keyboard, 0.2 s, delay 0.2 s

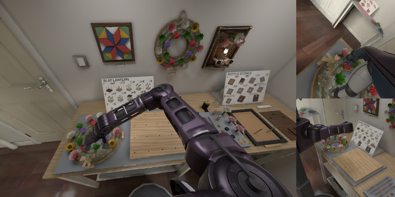R -267 541 200, -1 100 1, -98 0 -19, 61, tips 12 2 104, 20 76 105, 5 76 105, -8 35 53, -18 33 49. Base. Head -26 44. Camera 709, 0 70 72, 100 0 0

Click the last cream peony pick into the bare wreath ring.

> d41 r2 w15 x1
